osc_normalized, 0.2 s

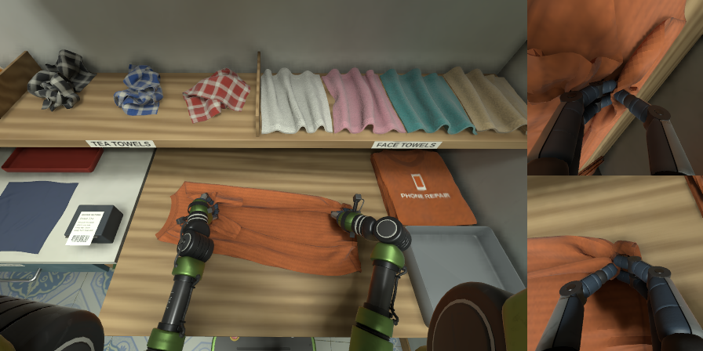R 490 -281 30, 62 -8 -78, -13 -99 0, 0, tips 0 -5 144, 12 7 145, -12 8 145. L 524 186 32, 65 -8 -76, 74 30 60, 0, tips 0 6 144, 12 -7 146, -12 -8 146. Base. Head 0 54. Camera 104 0 803, 58 0 -81, 0 -100 0

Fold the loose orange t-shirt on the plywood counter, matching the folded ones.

[-0.001, -0.011, 0.001, 0.000, 0.000, 0.000, 0.42, 0.000, -0.141, 0.031, 0.000, 0.119, 0.019, 0.000, 0.108, 0.018, -0.013, -0.002, 0.028, 0.000, 0.000, 0.000, 0.42, 0.000, 0.143, 0.030, 0.000, -0.117, 0.019, 0.000, -0.117, 0.019, 0.000, 0.000, 0.000, 0.000, 0.000]
